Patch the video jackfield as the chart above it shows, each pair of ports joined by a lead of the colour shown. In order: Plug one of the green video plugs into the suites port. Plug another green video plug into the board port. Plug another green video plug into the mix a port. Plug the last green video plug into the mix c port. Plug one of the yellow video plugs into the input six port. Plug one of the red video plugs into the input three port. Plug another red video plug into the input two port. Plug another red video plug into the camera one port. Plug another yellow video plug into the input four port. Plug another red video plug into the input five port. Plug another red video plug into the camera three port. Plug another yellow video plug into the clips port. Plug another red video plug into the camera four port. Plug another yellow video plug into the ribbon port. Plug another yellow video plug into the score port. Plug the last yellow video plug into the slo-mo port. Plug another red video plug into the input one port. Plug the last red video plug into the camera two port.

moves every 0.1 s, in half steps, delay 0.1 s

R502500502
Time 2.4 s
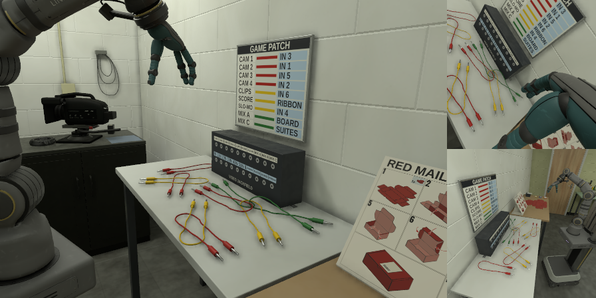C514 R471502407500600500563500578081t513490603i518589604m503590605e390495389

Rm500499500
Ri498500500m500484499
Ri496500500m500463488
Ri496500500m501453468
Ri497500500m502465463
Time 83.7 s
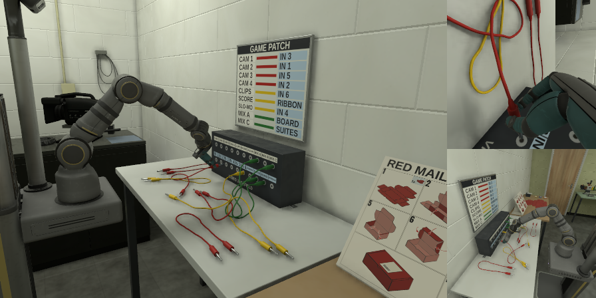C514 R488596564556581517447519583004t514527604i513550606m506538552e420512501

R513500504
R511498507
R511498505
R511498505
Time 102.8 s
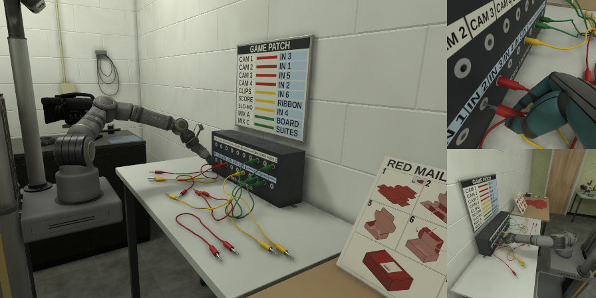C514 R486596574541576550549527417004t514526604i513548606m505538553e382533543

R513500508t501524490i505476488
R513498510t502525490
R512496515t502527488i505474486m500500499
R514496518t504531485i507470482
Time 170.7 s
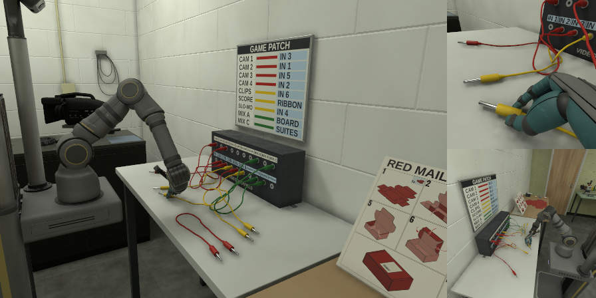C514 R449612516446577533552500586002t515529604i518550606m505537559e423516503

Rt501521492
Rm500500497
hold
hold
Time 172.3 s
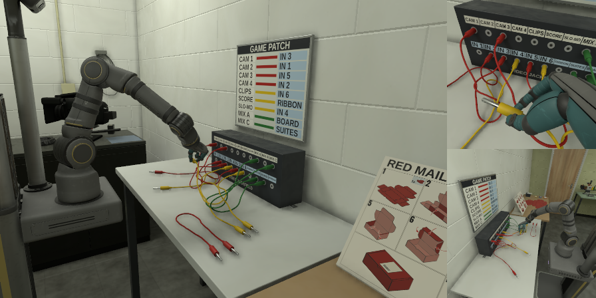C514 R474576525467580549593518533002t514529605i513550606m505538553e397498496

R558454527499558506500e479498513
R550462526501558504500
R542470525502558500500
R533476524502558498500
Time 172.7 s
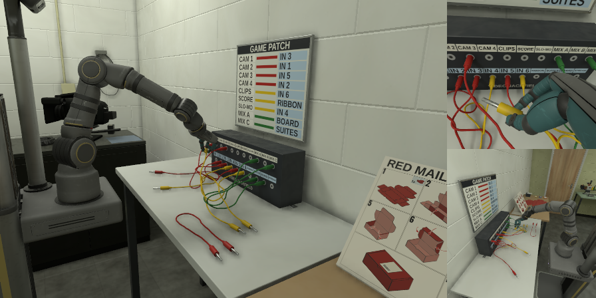C514 R484568530481580557597522501002t514529605i513550606m505538553e393498498

R525484523503558496500
R521490521503558494500
R515498520503556492500t501518493i503482493e466508547
R513502521503556490500t501516494i503484494e461520576
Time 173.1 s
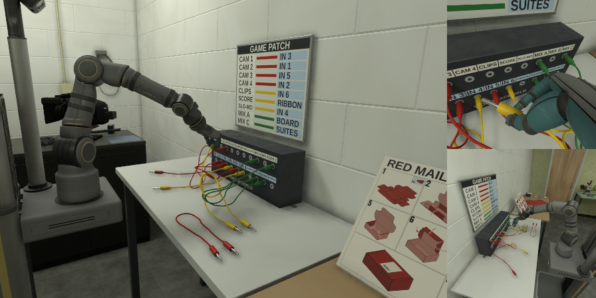C514 R489566533503579561593520469002t514529605i513550606m505538553e389498501

R511506523501556490500t500510497i502490497e455536603
R513508524500558488500
R516516526500556488500t501512496i502488496
R520522528501554490500t501510496i501489496
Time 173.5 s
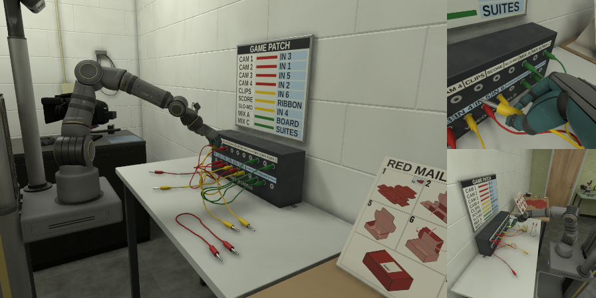C514 R492567537527578556579515441003t514529605i514551606m505538553e382506520

R522530527499550492500
R526538527499546494500t501510497
R527544523499538496500
R527546519500530498500
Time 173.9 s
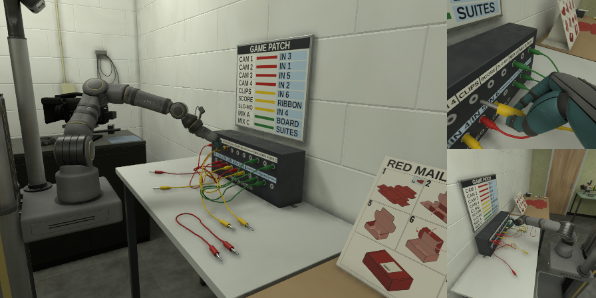C514 R496572541545577545560512421003t513528605i513550605m505538553e380523537

R520534512500520500500
R511520507500510500500
R504506501
hold
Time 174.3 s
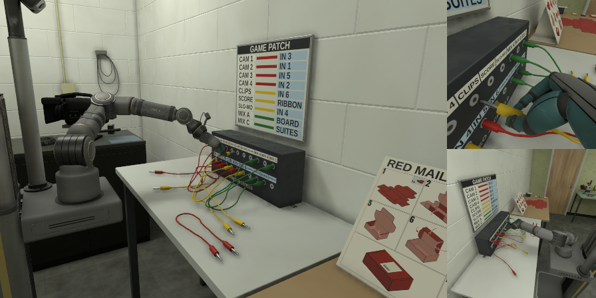C514 R499577543550577540551511415003t513528605i513550605m505538553e382530542

hold
hold
hold
hold
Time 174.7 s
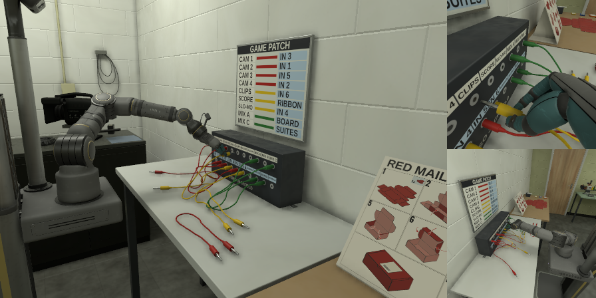C514 R499577543550576540551511415003t514528605i513550605m505538553e382530542

R501500496
hold
hold
hold
hold
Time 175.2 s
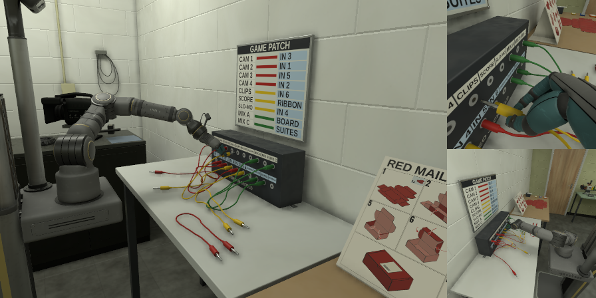C514 R499577543550576540551511415003t514528605i513550605m505538553e383530541

R502498502497500506500
R507496505493500511500
R509496507
R511498507497498506500
R511500505
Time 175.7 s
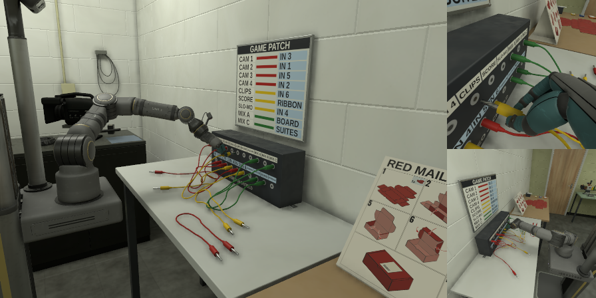C514 R500577544547580538550511414003t514528605i513550605m505538553e385530542

R511500505
R511498505500500500500
R511498505
R511498505t502511497i501491497
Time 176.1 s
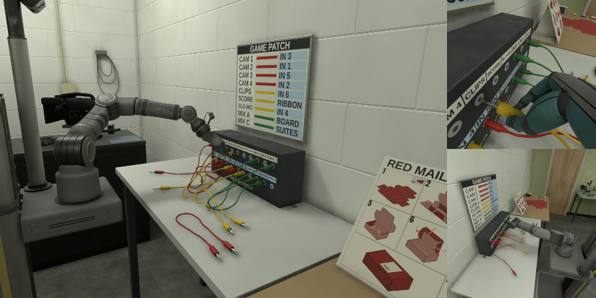C514 R501577545546580538551511415003t514528605i513550605m505538553e387531542

R511500505
hold
hold
hold
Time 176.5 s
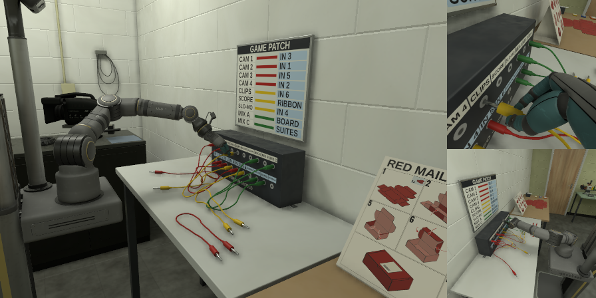C514 R503577546546580538551511415003t514528605i513551606m505538553e388531542

hold
R506498501t502517494i503484494m500500501
R511498505t503525489i505477489
R515500508t503525489i505476489
R515500510
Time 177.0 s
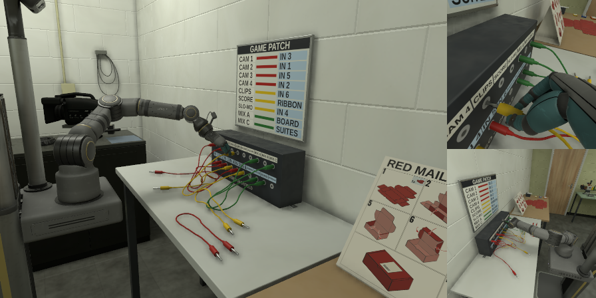C514 R504577547546580538551511415002t514529604i513550605m505538554e389532542

R514498514t504527487i506474487m500500499
R514500518t505531484i507469483
R513498521t505535479i508465478
R515498522t506538475i509462474
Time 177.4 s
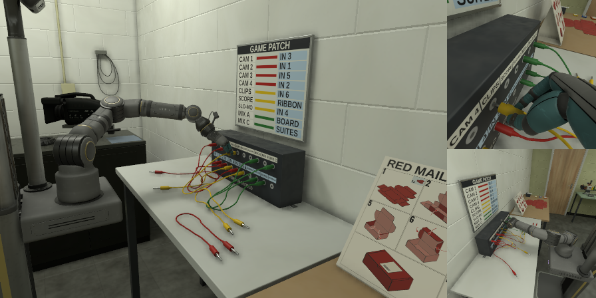C514 R505577548546581538550511414001t514531604i513551605m505538553e391533542

R519500524t508541471i511459468
R523500525t509543468i512455463
R525500523t509541468i512454463
R522500517t508538471i513451462
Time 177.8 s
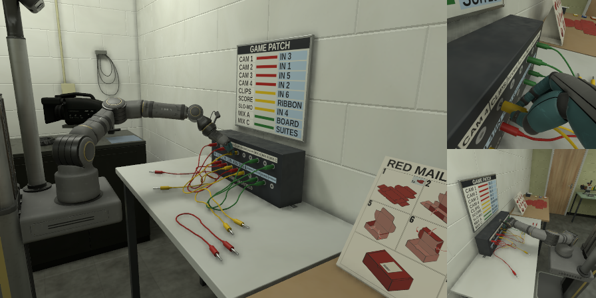C514 R508577551546581537550511414000t513538601i512558606m505538553e394535542

Rt506534473i513449460
hold
Rt508532475
hold
hold
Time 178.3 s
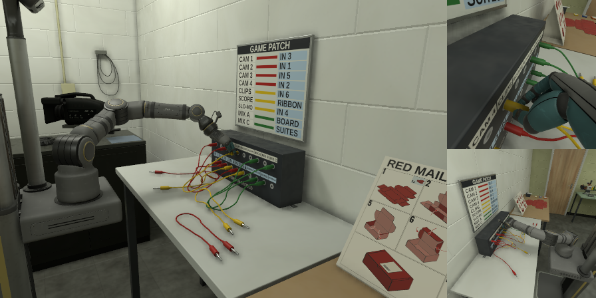C514 R508577552546581537550512414000t512539601i512559606m505538553e395535542

R511500492
R508500483t509534472i513448463
R508500481
R506500481t505528481i509457477
Rt501511495i503484496
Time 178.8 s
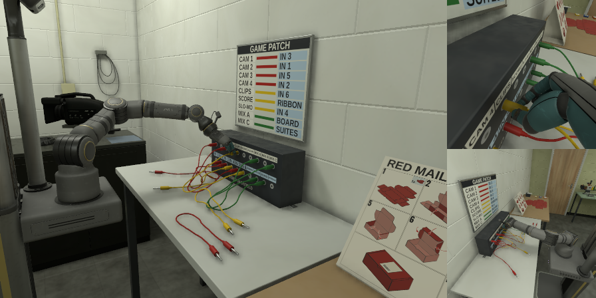C514 R508577551546580538551512415000t513537602i512557605m505538553e394534542

R506500487t499501499i500502500
Rt499503498i499505500
Rt500504498i499507500
Rt500504498i499505500
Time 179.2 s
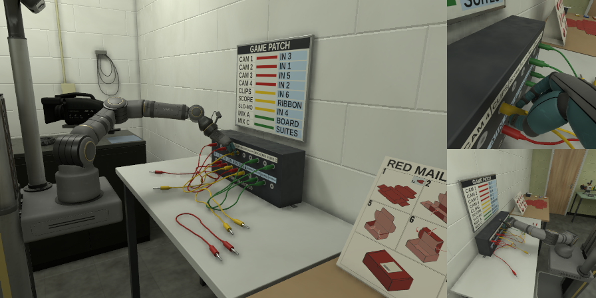C514 R508577550546580538551511415005t512531603i512559605m505538553e394534542

Rt500498499i500506500m500500502
Rt500492500i500503500m500499505
Rt501489501i501499500m500498506
R496488497500492500500t501489501i501496500m500499506
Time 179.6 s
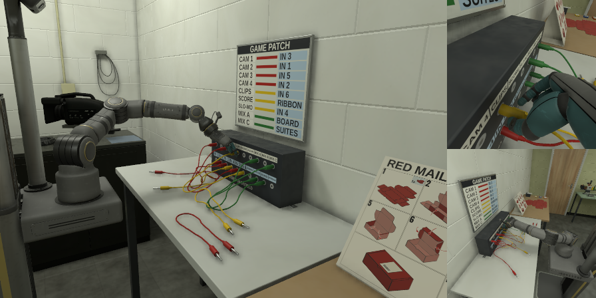C514 R509577549546580538551511415014t512524603i512563605m505536557e394534541

R485466496500480500500t500495501m500500505
R473452497500464500500t500499501
R460450501500450500500
R451464510502442502500
